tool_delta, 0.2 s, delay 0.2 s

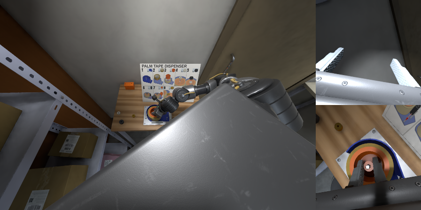R -26 685 341, -46 86 22, 44 0 90, 21. L -4 -269 394, 46 2 89, 71 60 -38, 110. Base. Head -36 60. Camera 749, 0 87 50, 100 0 0

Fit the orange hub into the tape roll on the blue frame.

R500500501500499500515 L500500500 B500500500
